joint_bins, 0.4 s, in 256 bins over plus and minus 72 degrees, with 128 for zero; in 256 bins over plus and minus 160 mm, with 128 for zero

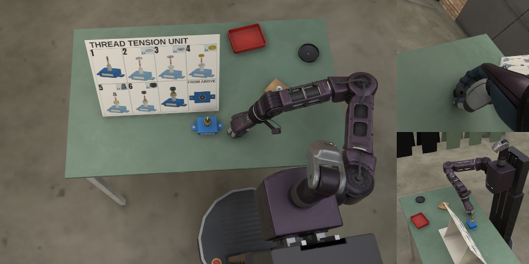R joints 84 29 -101 121 82 -44 -6, 343 64 13, 0 0 -100, -13 99 0, 18, tips 12 23 104, 20 53 105, 5 54 105, -8 36 47, -18 35 43. Torso joints 612. Base. Camera -66 281 1278, 33 -6 -94, -15 -99 0

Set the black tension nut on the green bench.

128 128 128 128 128 128 128 106 128 115 129 129 138 129 128 139 129 128 128 129 128 127 130 128 128 128 128
